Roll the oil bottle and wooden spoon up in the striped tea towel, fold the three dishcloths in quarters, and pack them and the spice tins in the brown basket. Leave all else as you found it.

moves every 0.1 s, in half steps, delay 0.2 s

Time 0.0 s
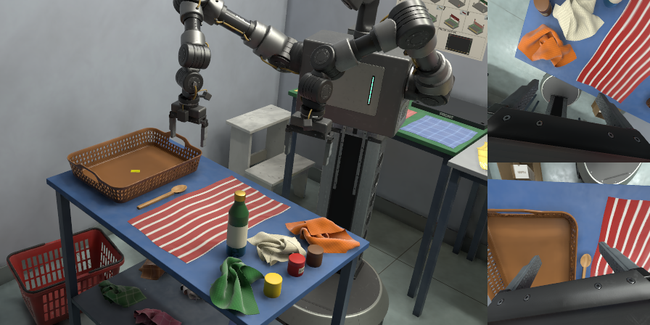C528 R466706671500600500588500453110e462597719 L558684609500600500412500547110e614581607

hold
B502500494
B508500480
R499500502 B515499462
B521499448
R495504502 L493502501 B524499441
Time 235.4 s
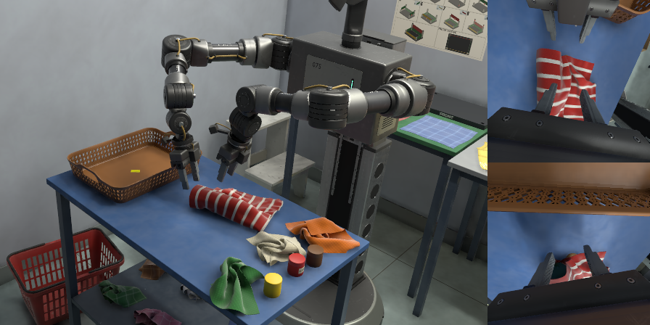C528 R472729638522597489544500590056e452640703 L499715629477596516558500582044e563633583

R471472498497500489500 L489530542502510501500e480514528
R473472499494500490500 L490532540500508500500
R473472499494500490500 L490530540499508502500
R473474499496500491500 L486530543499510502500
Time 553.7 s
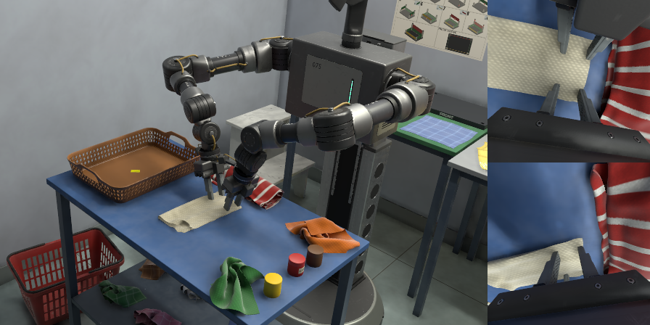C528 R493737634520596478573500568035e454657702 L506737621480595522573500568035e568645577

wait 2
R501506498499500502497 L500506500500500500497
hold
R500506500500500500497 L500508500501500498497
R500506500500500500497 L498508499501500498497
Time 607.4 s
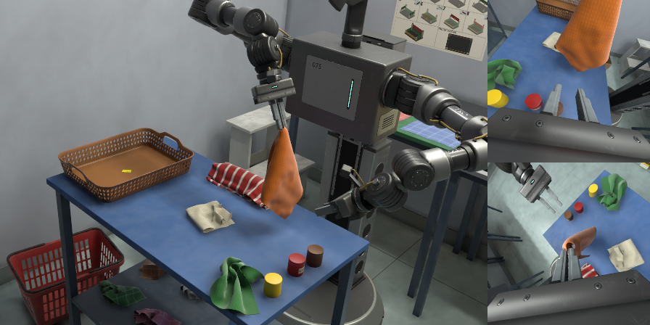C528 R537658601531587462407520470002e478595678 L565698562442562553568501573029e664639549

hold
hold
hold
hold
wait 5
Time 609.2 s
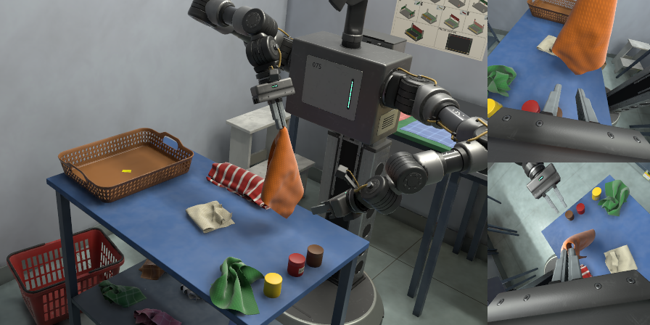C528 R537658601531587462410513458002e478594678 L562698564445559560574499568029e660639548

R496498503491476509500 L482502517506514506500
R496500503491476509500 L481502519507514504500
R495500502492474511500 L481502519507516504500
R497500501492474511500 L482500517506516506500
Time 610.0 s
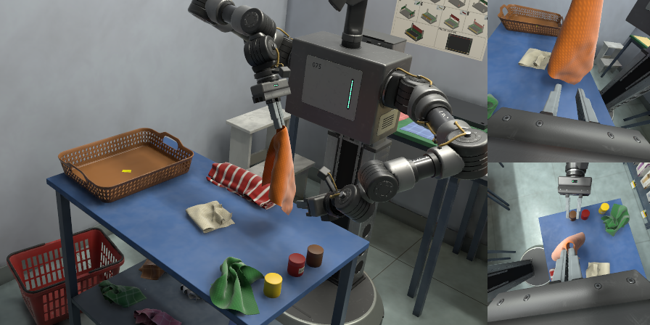C528 R536658602531587463432493427002e478593680 L554699572458548577588499548029e643642545

R499498502492474511500 L500500500
R499498502492474511500
R497500501493474510500 L500500500
R496500503493474510500
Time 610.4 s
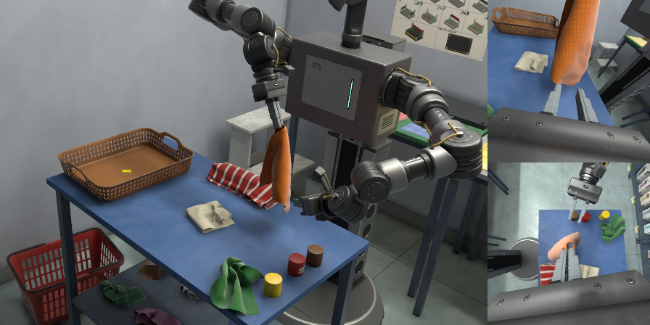C528 R535657602531588463448483416002e479591680 L552699574460547579589499545029e640642545

R495498502492476511500
R496498503492476511500
R499498502492474511500e506486506
R497500501492474511500
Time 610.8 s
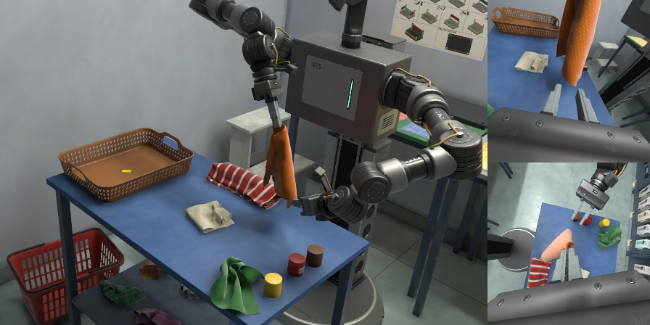C528 R534657602531588464467474409002e479590681 L552699574460547579589499545029e640642545

R497500501492474511500
R496500503492474511500
R496498503492476511500
R496498503493476510500
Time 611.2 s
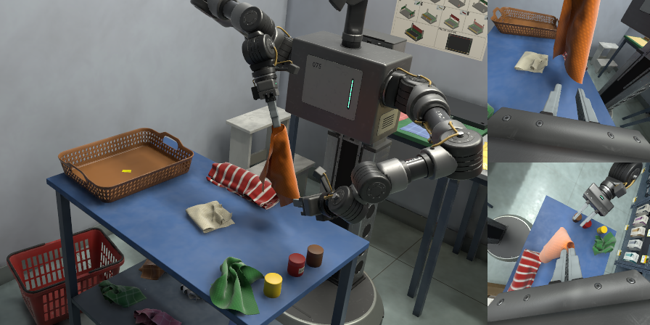C528 R534657602530588464487466407002e480588682 L552699574460547579589499545029e640642545

R497500501492474511500
R497500501492474511500
R497500501492476511500
R496498503492476511500
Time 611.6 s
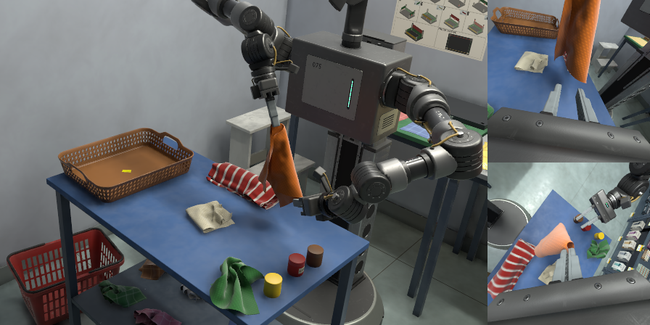C528 R533657603530589464508460409002e481587683 L552699574460547579589499545029e640642545

R496498503492474511500
R496498503493476510500
R497500501496486507500
R500500500499494502500
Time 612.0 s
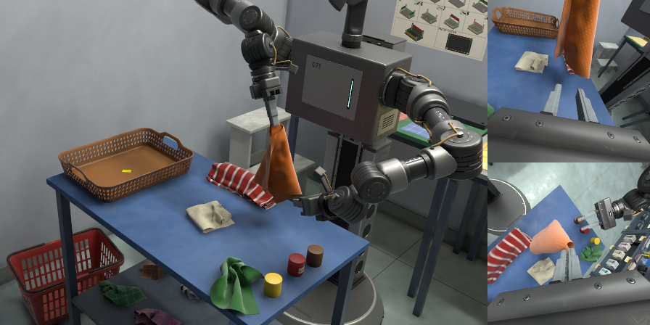C528 R532657603529589464528456415002e481586683 L552699574460547579589499545029e640642545

hold
hold
hold
hold
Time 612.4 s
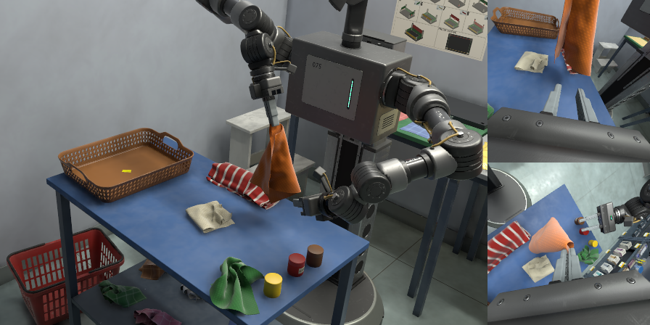C528 R532657603529589465536456418002e482585683 L552699574460547579589499545029e640642545

hold
hold
hold
hold
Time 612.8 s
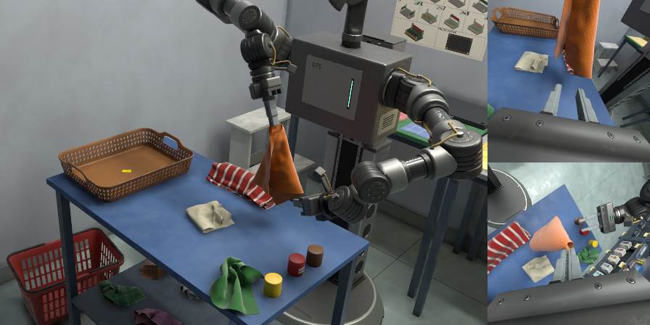C528 R532657603529589465535456418002e482585683 L552699574460547579589499545029e640642545

hold
hold
hold
hold
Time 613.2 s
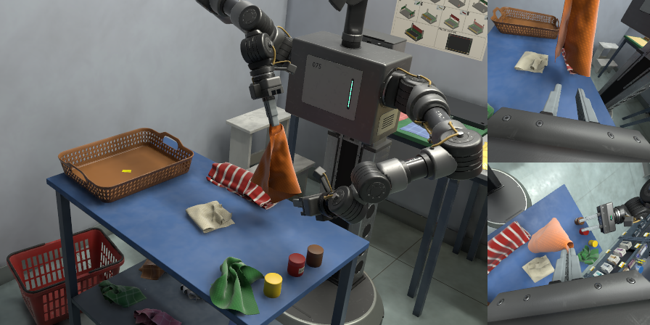C528 R532657603529589465535456418002e482585683 L552699574460547579589499545029e640642545

hold
hold
hold
hold
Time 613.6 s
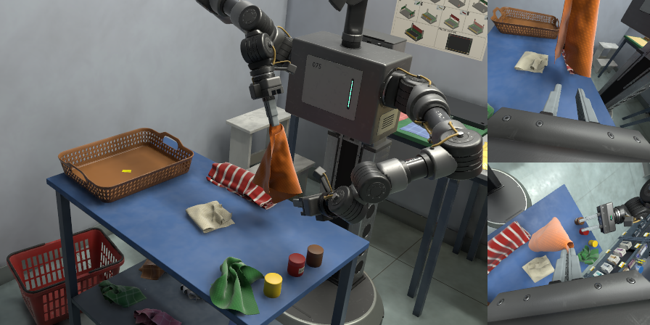C528 R532657603529589465535456418002e482585683 L552699574460547579589499545029e640642545

hold
hold
hold
hold
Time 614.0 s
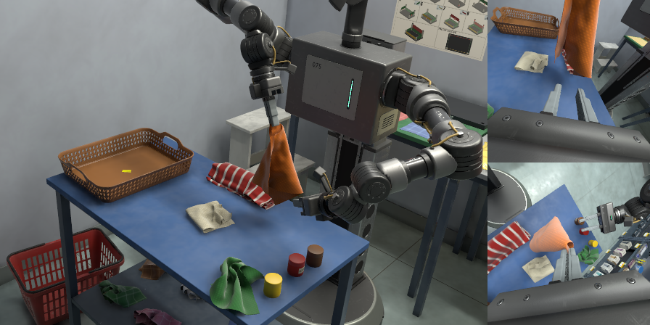C528 R532657603529589465535456418002e482585683 L552699574460547579589499545029e640642545

hold
hold
hold
hold
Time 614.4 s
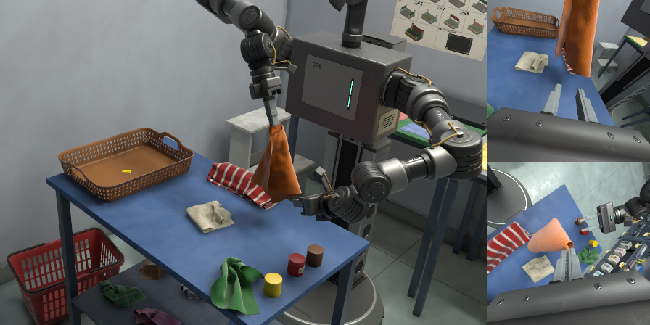C528 R532657603529589465535456418002e482585683 L552699574460547579589499545029e640642545

hold
hold
hold
hold
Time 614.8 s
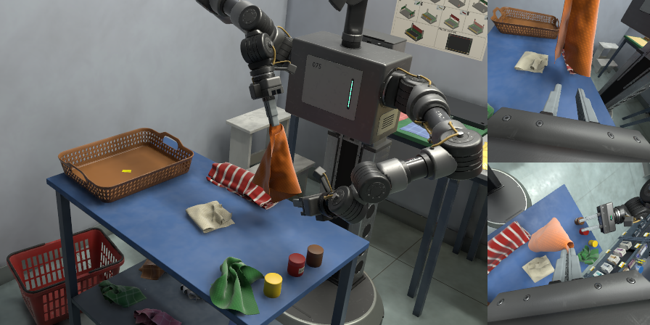C528 R532657603529589465535456418002e482585683 L552699574460547579589499545029e640642545

hold
hold
hold
hold
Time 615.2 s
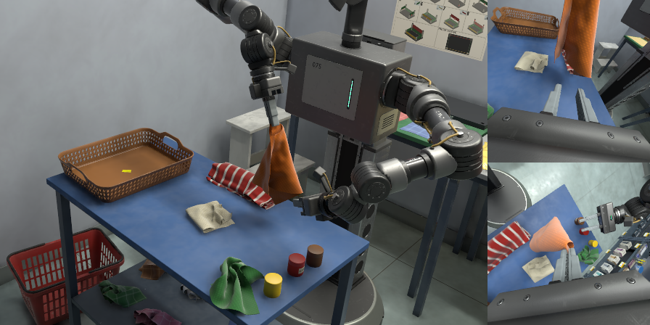C528 R532657603529589465535456418002e482585683 L552699574460547579589499545029e640642545

hold
hold
hold
hold
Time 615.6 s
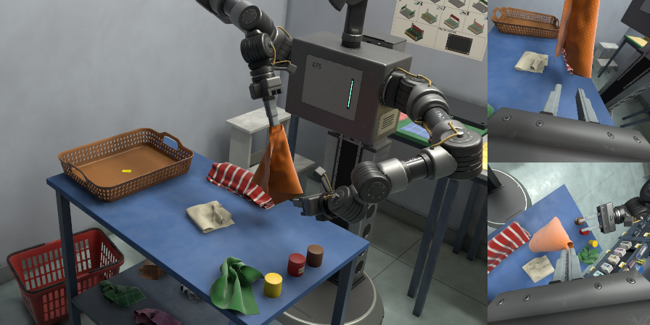C528 R532657603529589465535456418002e482585683 L552699574460547579589499545029e640642545

hold
hold
hold
hold
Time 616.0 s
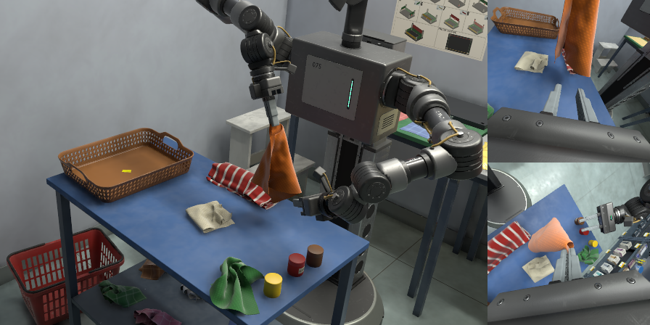C528 R532657603529589465535456418002e482585683 L552699574460547579589499545029e640642545

L479510509504498502500
L459520517507494504500
L448524520507492504500
L448522520506492506500
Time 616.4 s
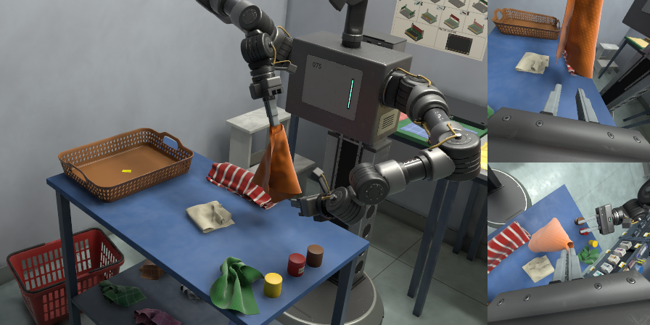C528 R532657603529589465535456418002e482585683 L549701575459545579589500546029e639643545

L451522519508492506500
L456522519509492505500
L471514512505494503500
hold
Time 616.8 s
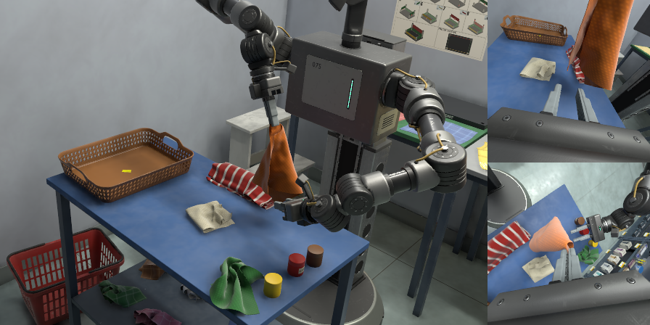C528 R532657603529589465535456418002e482585683 L539706579453539579586500551029e633652546

hold
hold
hold
hold
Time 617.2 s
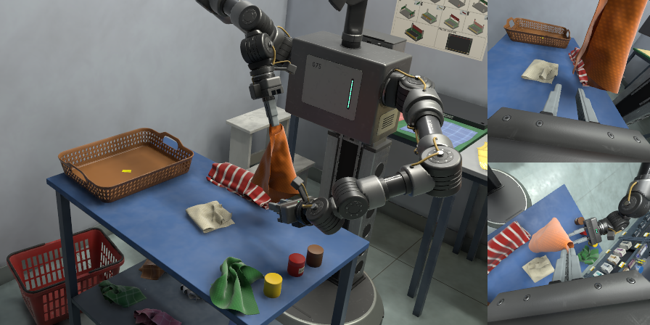C528 R532657603529589465535456418002e482585683 L536707580451537579585500552029e631655547

hold
hold
hold
hold
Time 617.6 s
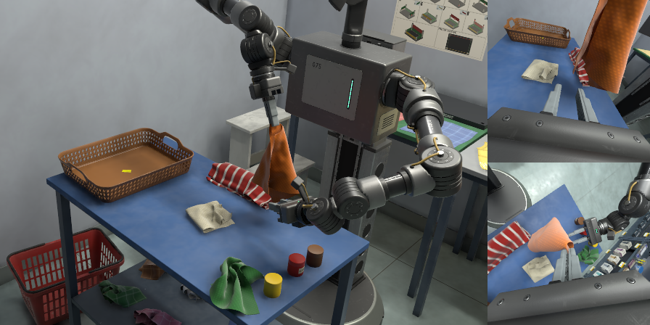C528 R532657603529589465535456418002e482585683 L536707580451537579585500552029e631655547

hold
hold
hold
hold
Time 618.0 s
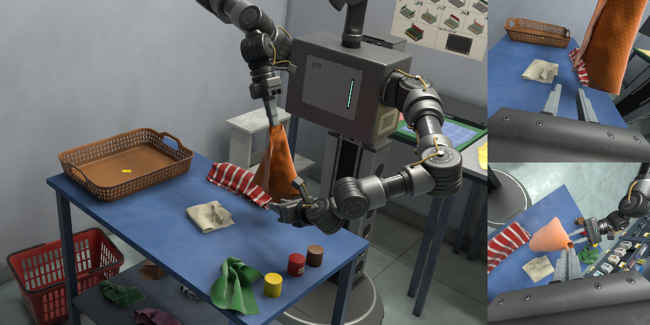C528 R532657603529589465535456418002e482585683 L536707580451537579585500552029e631655547

hold
hold
hold
hold
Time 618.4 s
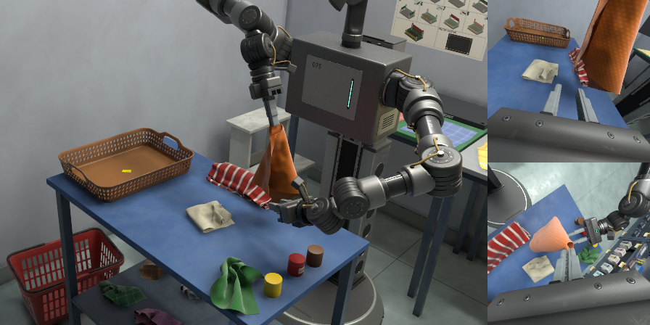C528 R532657603529589465535456418002e482585683 L536707580451537579585500552029e631655547

hold
hold
hold
hold
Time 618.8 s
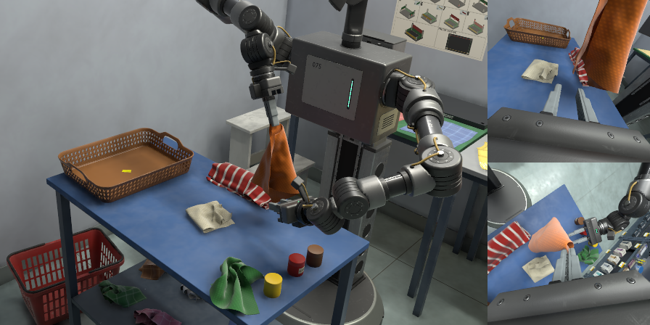C528 R532657603529589465535456418002e482585683 L536707580451537579585500552029e631655547

hold
hold
hold
hold
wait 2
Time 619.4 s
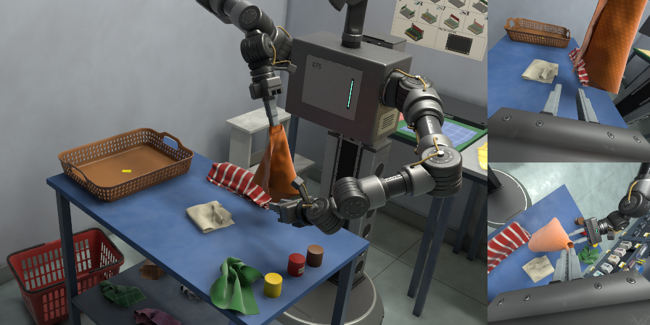C528 R532657603529589465535456418002e482585683 L536707580451537579585500552029e631655547

hold
hold
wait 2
L493492517500502500500
L486486531500504500500
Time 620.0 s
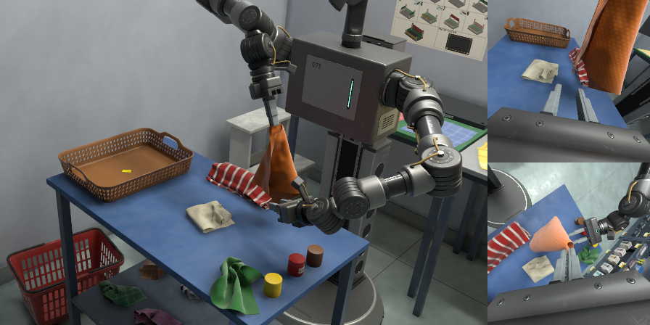C528 R532657603529589465535456418002e482585683 L536707580451537579585500552029e631655547

L481482535500504500500
L482482533500504500500e486488501
L484482534498504499500e484488500
L484484534498504499500e483496502
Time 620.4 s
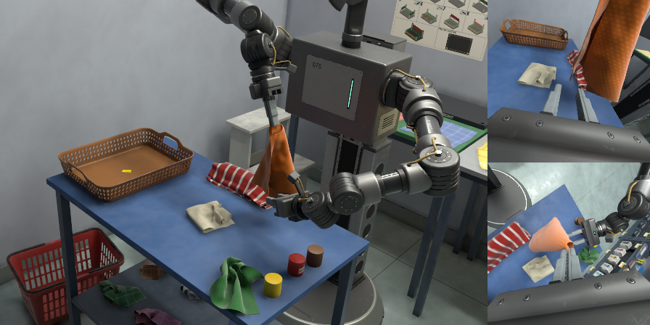C528 R532657603529589465535456418002e482585683 L534704585453537580586500551029e629655547

L484494530500504500500e482506504
L485506528e484510505
L485512528e488508505
L486512526
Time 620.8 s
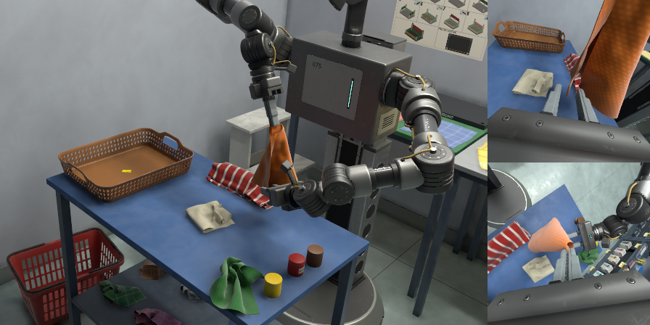C528 R532657603529589465535456418002e481585683 L530702592456538581588500548029e625654547

L491506516
L497502505
hold
hold
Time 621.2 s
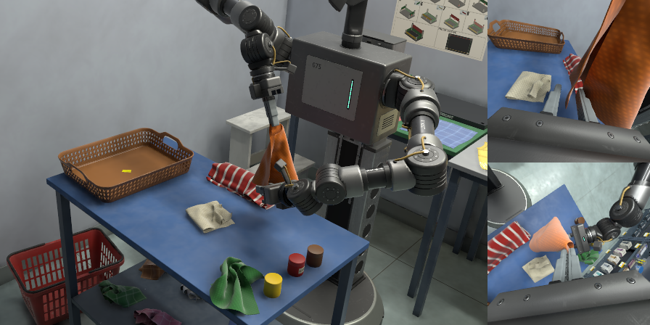C528 R532657603529589465535456418002e482585684 L527704597456538581588500548029e622656548

hold
hold
hold
hold
hold
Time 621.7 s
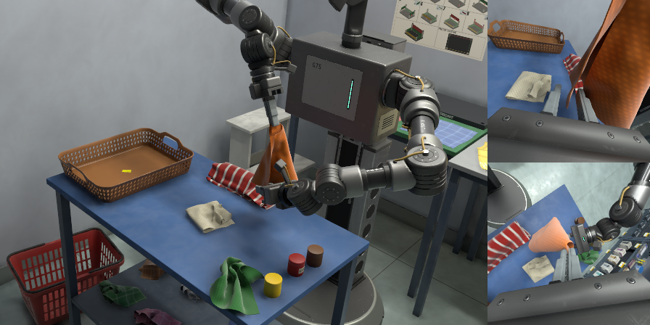C528 R532657603529589465535456418002e482585684 L527704597456538581588500548029e622656548

L500500500500500500471
hold
hold
hold
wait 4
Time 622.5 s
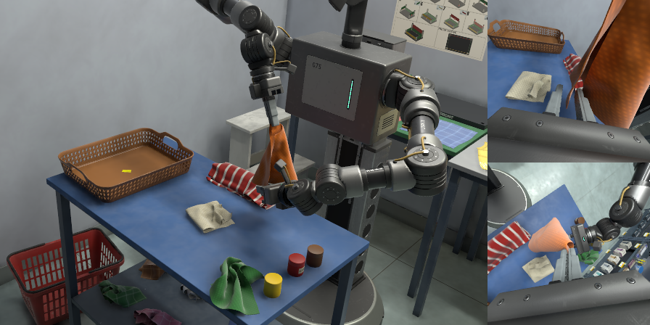C528 R532657603529589465535456418002e482585684 L527704597456538581588500548017e622656548

hold
hold
hold
hold
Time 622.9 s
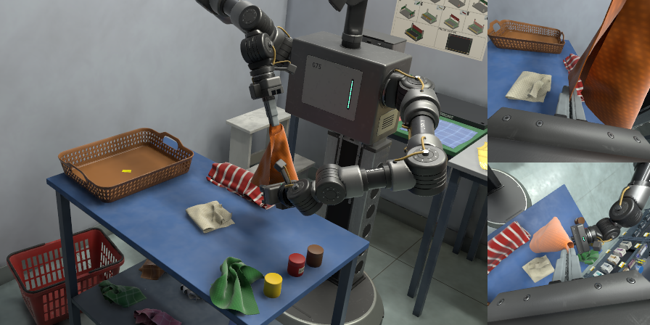C528 R532657603529589465535456418002e482585684 L527704597456538581588500548002e622656548

hold
R492506507501510494500 L516488491493496496500
R485512515503520486500 L533474477486492492500
R482512520503522481500 L539468473484490491500
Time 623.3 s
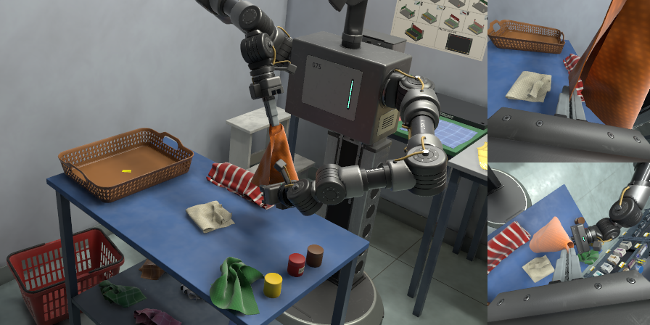C528 R532657603529589464534456417002e482585684 L528704597456538581588500548002e622656548

R481512519502522483500 L538468475485490490500
R479514518502522483500 L539468473485490490500
R482514517503522481500 L540468472485492490500
R482514517503522481500 L540468472485492490500
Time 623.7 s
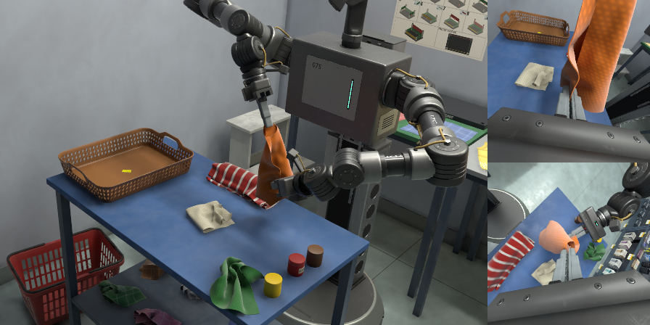C528 R528660607534586461514454412002e474591688 L536697591453550572584500555002e632648546

R482516517503522481500 L537468474485492490500
R485522515504522480500e471530525 L527466483486490488500
R491530509503522477500 L517462493484490487500
R492534507504522475500 L514460496484492487500
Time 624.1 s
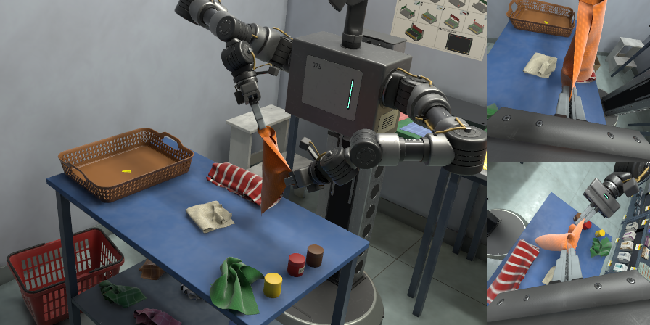C528 R524664611539581457493456410002e467598695 L544690585452562563580500560002e641639545

R492536507505522473500 L511460497484492487500
R492534507504520475500 L511460497485490485500
R494534508504520475500 L513460498485490485500e494448508
R494534508504522475500 L514458496484492487500e495446509
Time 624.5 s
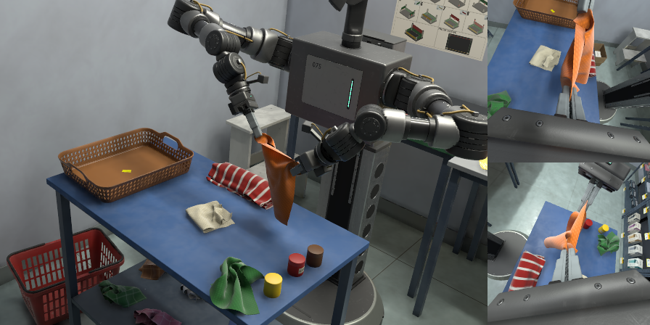C528 R522671612547575453471463412002e460607699 L547682584455573552575500566002e643630546

R494534506504522475500 L513458498486492488500e492448511
R500536500504518475500 L504460505487494486500
R506540494506514476500 L497462510487496486500
R507542490508512477500 L493460512489498487500
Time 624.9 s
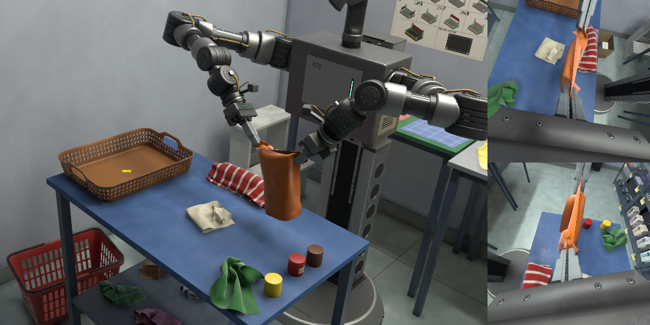C528 R522678612553566447451472417002e455619703 L549673584459582540571500571002e641619548

R510542490508512477500 L493460512489498487500
R512542491507514479500 L494458515489498487500
R512544491507514479500 L493456517488498489500
R513542489506514476500 L491458516488498489500
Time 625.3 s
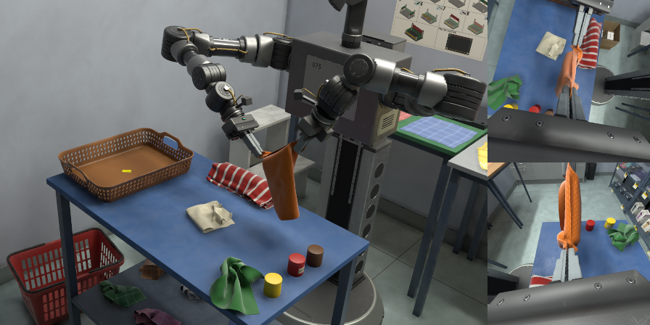C528 R525686610559558444440486421002e453631703 L547666587467589531569500572002e633608551

R509542491507512479500 L492458514490498490500
R502534496508508489500 L496468507495498493500
hold
hold
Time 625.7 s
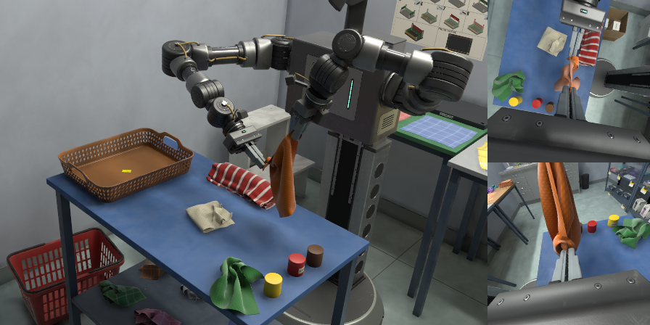C528 R528692607564548440432499427002e452644702 L545659591475594523568500573002e624598557

R497516505504500505500 L504488497
hold
R494516506
R494516506506500506526
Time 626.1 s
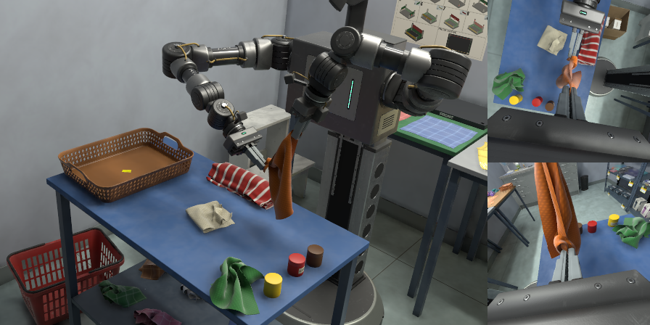C528 R528692606564547439431500427002e452645702 L546658590475594523568500574002e623597558

R492522511508500506500e500486496
R484526517510500507500
R480506521
R471496528
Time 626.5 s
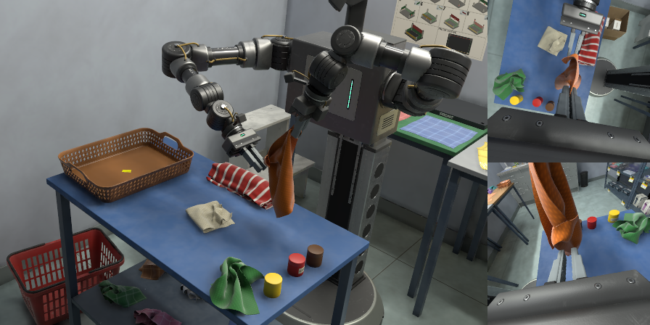C528 R527695608563550440431501428019e452645703 L546657590475594523568500573002e623597558

R468496530498498499500
R469502529497498496500
R472506526497500496500
R473506524496500498500
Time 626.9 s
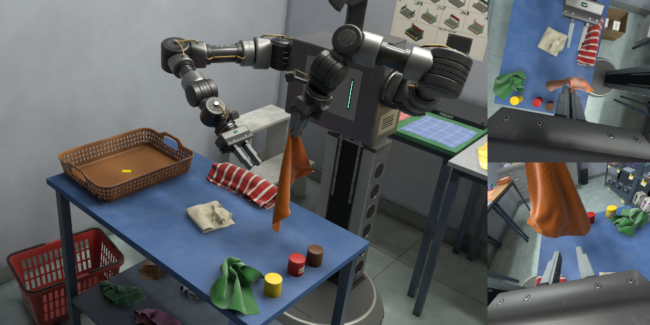C528 R521695614563551441432500427028e451644709 L546657590475594523568500573002e624597558

R474506527495500497500
R474506527497500496500
R481504519499500497500
hold
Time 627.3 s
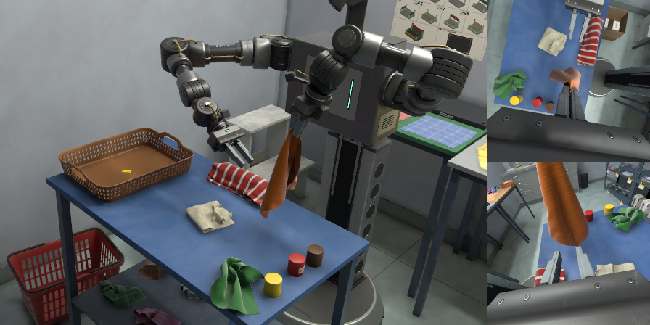C528 R515697619564547440431500427028e449646718 L546657590475594523568500573002e624597558

hold
hold
hold
hold
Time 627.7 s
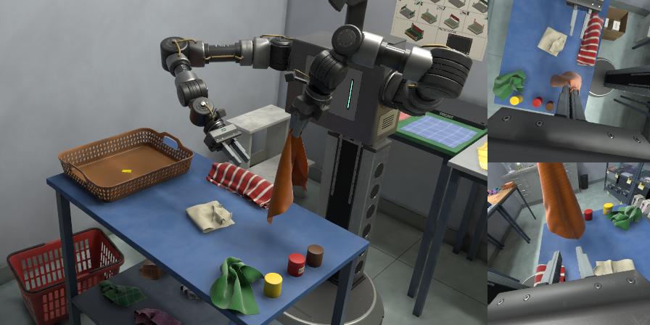C528 R513697621564547440431501427028e449647722 L546657590475594523568500573002e624597558

hold
R500500500
hold
hold
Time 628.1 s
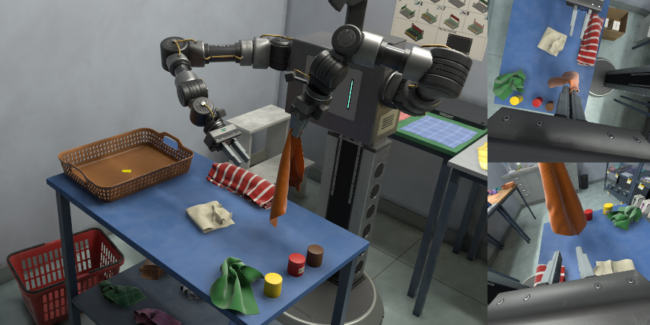C528 R513697621564547440431500427028e449647721 L546657591475594523568500573002e624597558

hold
hold
hold
hold
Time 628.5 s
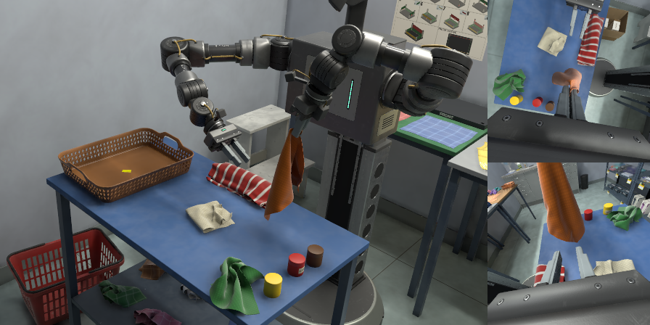C528 R513697621564547440431500427028e449647721 L546657590475594523568500573002e624597558

hold
hold
hold
hold
